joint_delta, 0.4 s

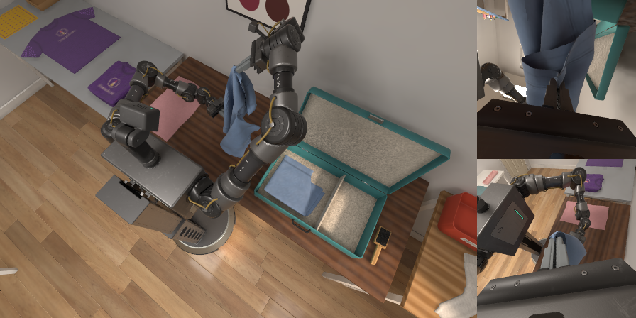R joints 141 20 -117 65 -43 93 65, 491 -91 659, -36 65 -67, 87 49 0, 2. L joints 85 32 -118 99 22 34 -102, 489 -15 279, -18 -98 -3, 98 -18 0, 4. Torso joints 777. Base. Camera -15 -450 1261, 31 24 -92, 56 -83 -3

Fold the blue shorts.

R499500501499500501500498 L500500500501500500500502
